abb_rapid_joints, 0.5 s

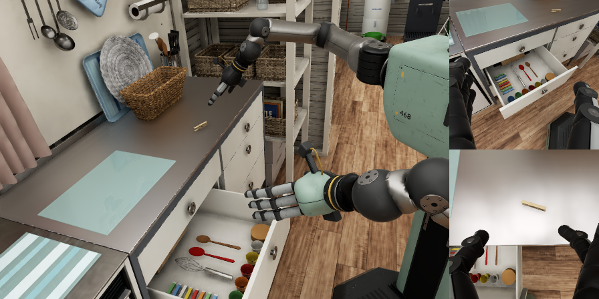R joints 91 106 -76 110 -73 -20 -137, 435 -678 546, 50 -37 -78, -67 -74 -8, 91, tips 0 -56 145, 23 97 134, 0 52 147, -23 97 134. L joints 68 46 -44 105 -65 17 161, 571 50 637, 17 -86 -48, -98 -19 0, 126, tips 0 76 145, 23 -74 147, 0 -74 147, -23 -74 147. Torso joints 717. Camera 868 541 1095, -29 -80 -52, -92 39 -9
T_ROB_R: MoveAbsJ [90.6,106.2,-76.0,110.4,-73.4,-19.6,-136.7], vmax, fine, tool0;
T_ROB_R: g_MoveTo 91.1;
T_ROB_R: Set_thumb [0.0,-56.5,145.2];
T_ROB_R: Set_index [23.0,97.5,133.6];
T_ROB_R: Set_middle [0.0,52.4,146.6];
T_ROB_R: Set_ring [-23.0,97.5,133.6];
T_ROB_L: MoveAbsJ [68.3,46.3,-43.9,104.8,-65.5,17.3,161.3], vmax, fine, tool0;
T_ROB_L: g_MoveTo 126.1;
T_ROB_L: Set_thumb [0.0,75.8,144.9];
T_ROB_L: Set_index [23.0,-74.1,146.5];
T_ROB_L: Set_middle [0.0,-74.1,146.5];
T_ROB_L: Set_ring [-23.0,-74.1,146.5];
Set_torso [717.2];

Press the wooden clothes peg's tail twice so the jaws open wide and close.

T_ROB_R: MoveAbsJ [86.4,92.5,-75.4,93.1,-82.8,-24.1,-126.7], vmax, fine, tool0;
T_ROB_R: g_MoveTo 92.1;
T_ROB_R: Set_thumb [0.0,-56.0,144.7];
T_ROB_R: Set_index [23.0,102.1,129.1];
T_ROB_R: Set_middle [0.0,53.7,146.0];
T_ROB_R: Set_ring [-23.0,102.2,129.1];
T_ROB_L: MoveAbsJ [68.3,46.4,-43.8,105.0,-65.5,17.4,161.4], vmax, fine, tool0;
